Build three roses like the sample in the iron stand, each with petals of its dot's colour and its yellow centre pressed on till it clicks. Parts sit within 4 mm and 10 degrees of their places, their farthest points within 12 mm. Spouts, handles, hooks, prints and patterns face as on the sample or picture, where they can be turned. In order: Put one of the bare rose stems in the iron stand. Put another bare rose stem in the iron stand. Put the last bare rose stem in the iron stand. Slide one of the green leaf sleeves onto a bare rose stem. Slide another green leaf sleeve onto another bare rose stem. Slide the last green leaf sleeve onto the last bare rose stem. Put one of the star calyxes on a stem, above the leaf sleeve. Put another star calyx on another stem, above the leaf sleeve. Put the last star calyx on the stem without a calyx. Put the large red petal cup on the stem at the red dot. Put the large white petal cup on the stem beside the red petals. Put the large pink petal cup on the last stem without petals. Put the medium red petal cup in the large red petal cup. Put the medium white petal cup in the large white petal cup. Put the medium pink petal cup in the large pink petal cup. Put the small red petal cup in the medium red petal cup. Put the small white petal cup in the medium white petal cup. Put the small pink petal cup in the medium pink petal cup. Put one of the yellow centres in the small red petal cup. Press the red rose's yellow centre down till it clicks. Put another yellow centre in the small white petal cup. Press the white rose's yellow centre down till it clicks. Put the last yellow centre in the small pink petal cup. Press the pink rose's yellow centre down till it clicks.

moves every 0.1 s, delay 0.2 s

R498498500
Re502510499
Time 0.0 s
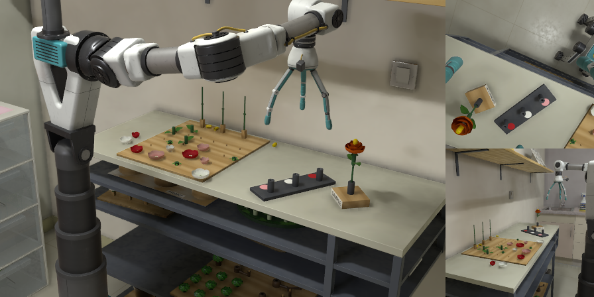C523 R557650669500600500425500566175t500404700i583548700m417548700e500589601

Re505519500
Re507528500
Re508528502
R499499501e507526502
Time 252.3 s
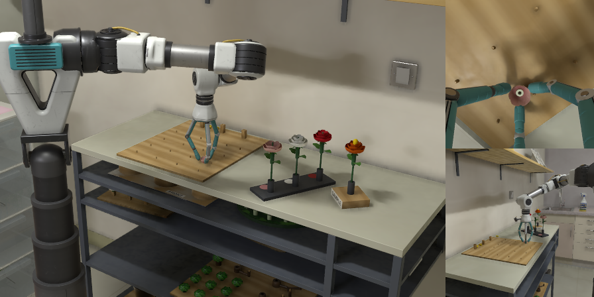C523 R489720762500600500597500474029t500479700i518510700m482510700e519613685

R527467471500503500500e492499449
R533464464500504500500e488499442
R536462461500504500500e485497442
R537461460500504500500e483495446
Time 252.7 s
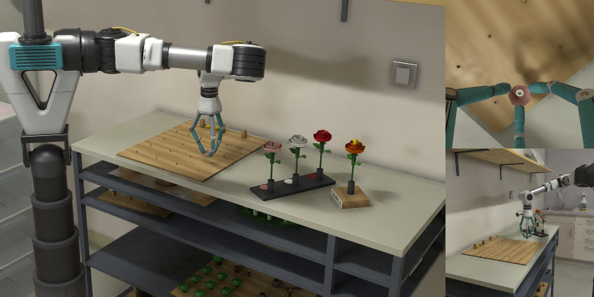C523 R495712756500600500596500471029t500479700i518510700m482510700e516613670

R538461460500504500500
R538462460500504499500
R538462459500504499500e480491460
R538462460499504499500e481493465
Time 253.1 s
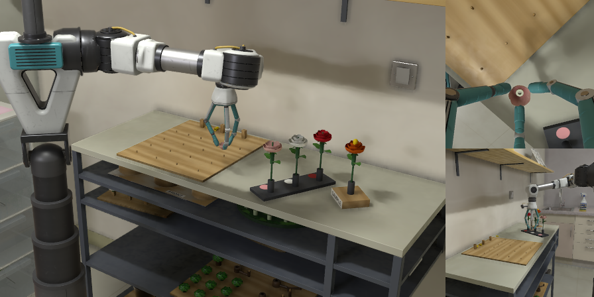C523 R508699743499600501594501467028t500479700i518510700m482510700e510610652

R538462460499504500500e482494470
R536463462499504500500e483493473
R534464464500504500500e485491479
R529469469500504500500e488491484
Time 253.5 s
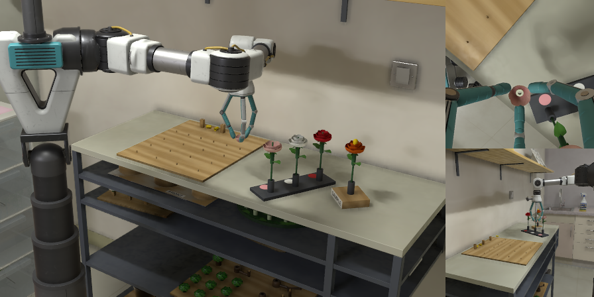C523 R523685728500600500592500462028t500479700i518510700m482510700e503608640

R525474474e492493490
R518481481499502500500
R512486487
R506492494
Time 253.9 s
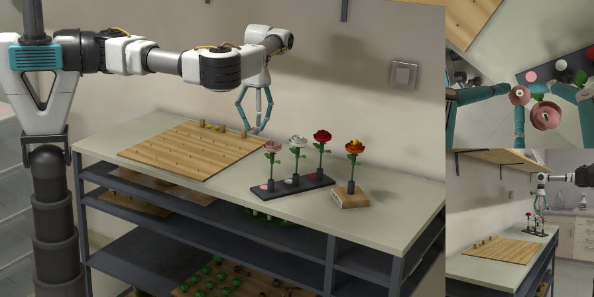C523 R532676718499600501591501459028t500479700i518510700m482510700e499605634

R502496498500501499500
hold
hold
hold
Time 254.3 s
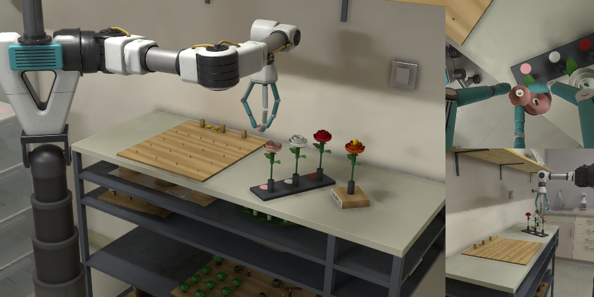C523 R534674716500600500591500458028t500479700i518510700m482510700e498604633

hold
hold
R498499502
hold
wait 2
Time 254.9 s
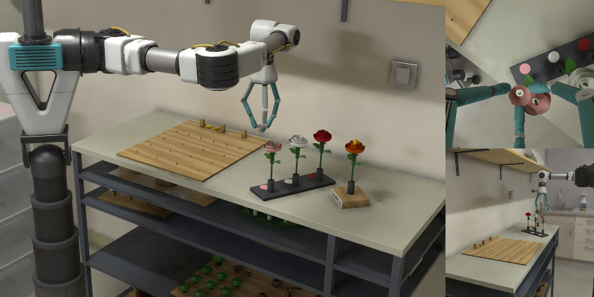C523 R534674716500600500591500458028t500479700i518510700m482510700e498604634

R503501496
R508503491
R514506485
R517507482
R517506482
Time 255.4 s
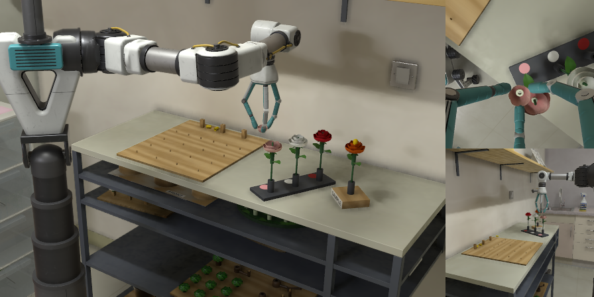C523 R536675715500600500591500458028t500479700i518510700m482510700e498604633

R514505485e500506500
R509505491
R504505496
R501505500
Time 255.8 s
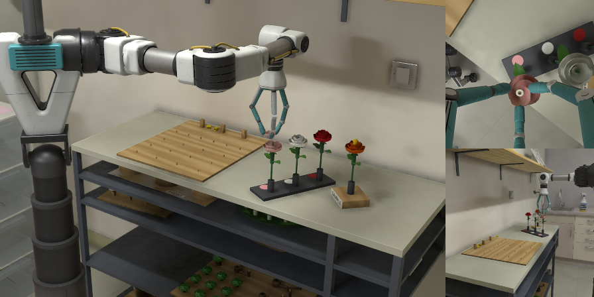C523 R542678709500600500591500458028t500479700i518510700m482510700e496606631

R499504501
R498505501
R498506501
R498507500
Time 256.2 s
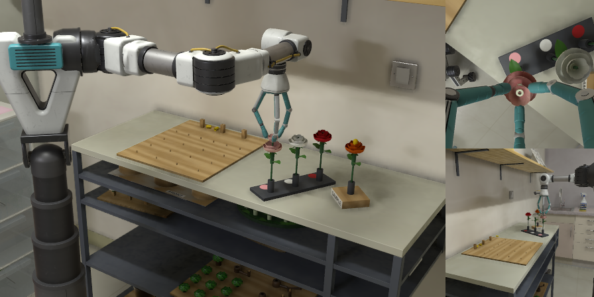C523 R543680708500600500591500458028t500479700i518510700m482510700e496606631

R498507500
hold
hold
hold
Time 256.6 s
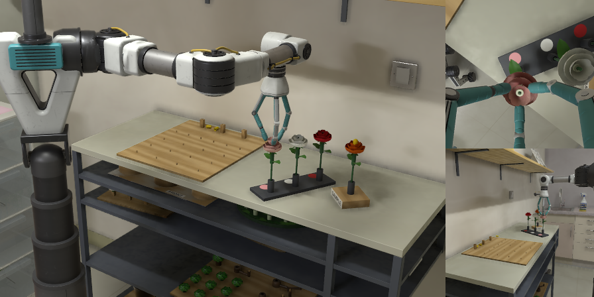C523 R542682708500600500591500458028t500479700i518510700m482510700e496607630

hold
hold
R499498501i499500500m501500500
Rt500499500i501501500m499501500
Rt500498500i502501500m498501500
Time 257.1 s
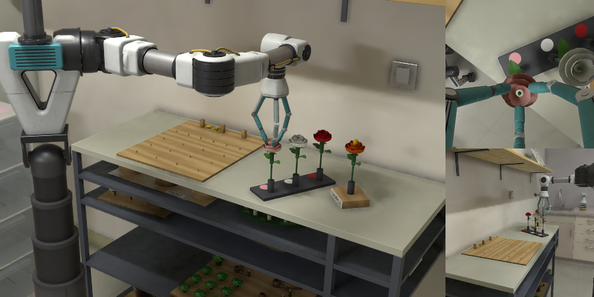C523 R542683708500600500591500458029t500479700i518510700m482510700e496607630

Rt500497500i503501500m497501500
Rt500497500i503502500m497502500
hold
hold
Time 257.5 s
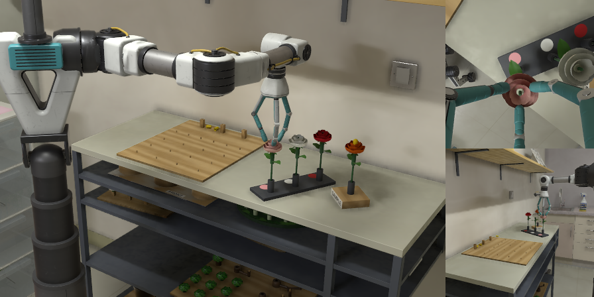C523 R542682708500600500591500458035t500476700i521512700m479512700e496607630

hold
hold
hold
hold
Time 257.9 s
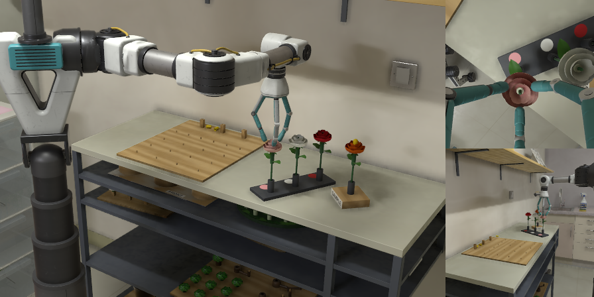C523 R542682708500600500591500458037t500475700i522513700m478513700e496607630

R498492501t500501500i499499500m501499500
R498486502t500502499i497499499m503498499
R499484509501498499500t500502500i497499500m503499500
R499488519502497498500t500501500i498499500m502499500e508503509
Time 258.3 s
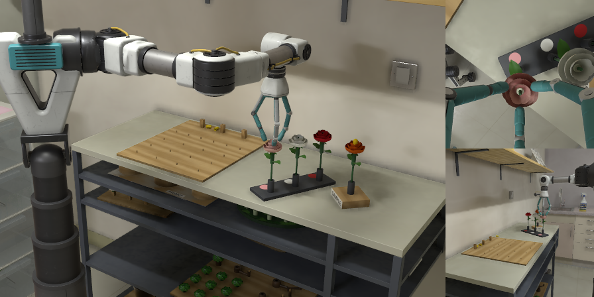C523 R542681708500600500591500458035t500476699i521512700m479512700e496606630

R500495535505495496500t500501500i499499500m501499500e514510517
R501501549507493494500t500501500e518514523
R502507561509491493500e521514528
R502511567509490492500e522515531
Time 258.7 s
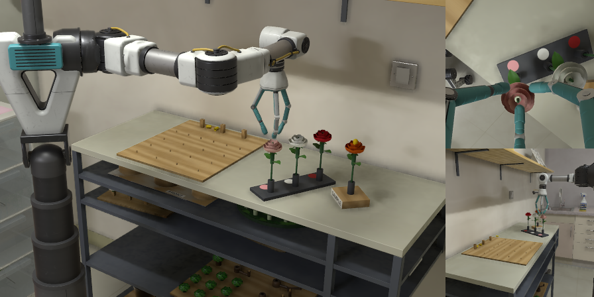C523 R543678718504600505593499462031t500478699i519511699m481511699e499608634

R502513570510489492500e523516534
R503516570510489492500e521516534
R503519569511489492500
R503522568511490491500e517518535
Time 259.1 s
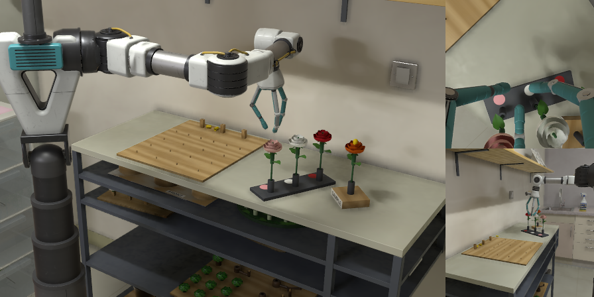C523 R545683741511598516596494473031t500478699i519511699m481511699e506612644

R502525567511490491500e516518536
R502529565511490491500e514518535
R502533563510489491500e513516535
R502535562511489492500e512515537
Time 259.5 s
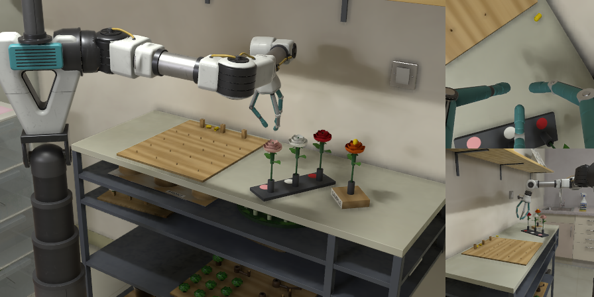C523 R546691764517594529598487484031t500478699i519511699m481511699e511617656

R502537560511489492500e511515539
R503539559511489492500e510513540
R504540555510490491500e509512542
R506540550510490492500e508509542
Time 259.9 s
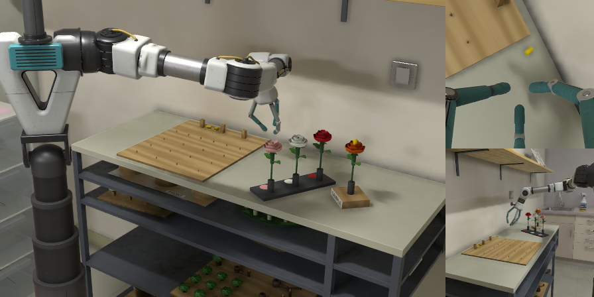C523 R548704786521588543598480494031t500478699i519511699m481511699e515622668

R507537541509492493500m500501500e506507538
R507533531507493494500e504507533
R505525521506495495500
R503518513504496497500
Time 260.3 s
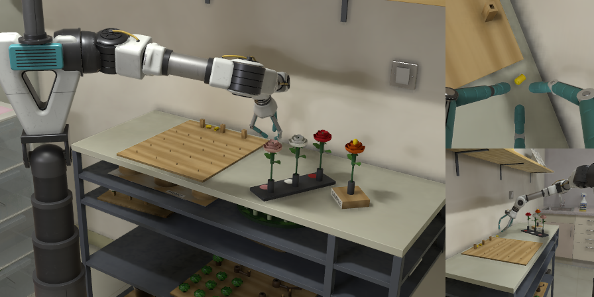C523 R550716802523582553596472502031t500478699i519511699m481511699e517624681

R501509506
R500503502501499499500
hold
hold
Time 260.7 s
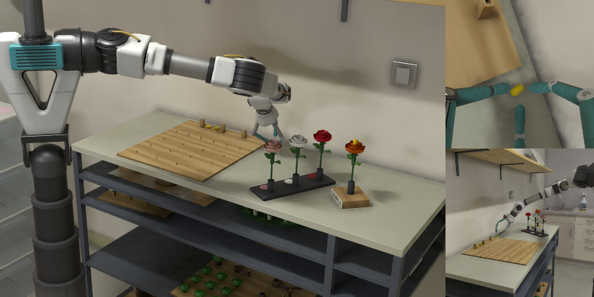C523 R552721806523579557595469504031t500478699i519511699m481511699e518625685

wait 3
R497498498
R497498497
R497498497
R497498497
